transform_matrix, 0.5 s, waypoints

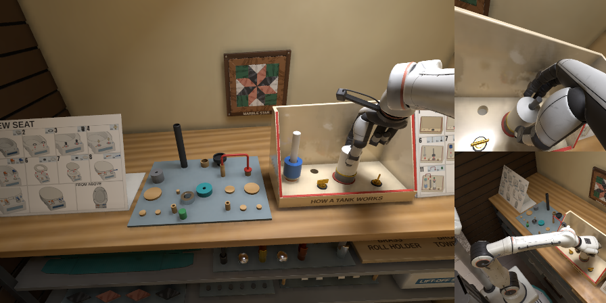R 554 -152 136, 10 12 -99, 86 -50 2, 62, tips 21 25 177, 34 107 178, 9 108 178, -14 57 87, -31 57 78. Base. Camera -14 215 531, 84 1 -54, -2 -100 -5
matrix: 0.494 0.864 0.098 0.554 0.855 -0.503 0.125 -0.152 0.157 0.022 -0.987 0.136; gripper: 0.062; thumb: 0.021 0.025 0.177; index: 0.034 0.107 0.178; middle: 0.009 0.108 0.178; ring: -0.014 0.057 0.087; little: -0.031 0.057 0.078
base: 0.000 0.000 0.000

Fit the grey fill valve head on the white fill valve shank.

matrix: 0.479 0.872 0.097 0.553 0.863 -0.488 0.126 -0.148 0.157 0.023 -0.987 0.180; gripper: 0.061; thumb: 0.021 0.026 0.177; index: 0.033 0.107 0.178; middle: 0.009 0.106 0.178; ring: -0.014 0.057 0.093; little: -0.030 0.055 0.084
